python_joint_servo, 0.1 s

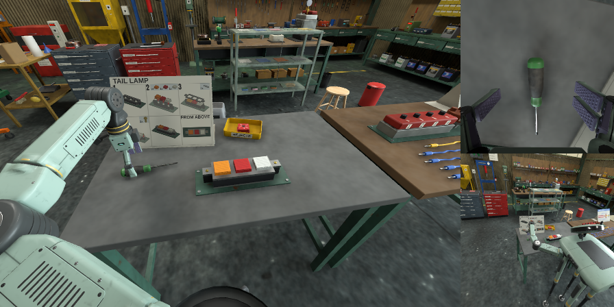R joints -67 97 81 76 85 100 -113, 754 284 47, 0 1 -100, 98 22 0, 120. Torso joints 618. Base. Head -7 40. Camera 240 -10 497, 76 -9 -64, -11 -99 0
arm.servo_j([-1.164, 1.699, 1.421, 1.335, 1.488, 1.745, -1.978])
arm.gripper.move(0.120)
torso.move(0.618)
base.move(0.000, 0.000, 0.000)
head.move(-0.115, 0.700)

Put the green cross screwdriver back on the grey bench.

arm.servo_j([-1.180, 1.747, 1.402, 1.381, 1.498, 1.754, -1.930])
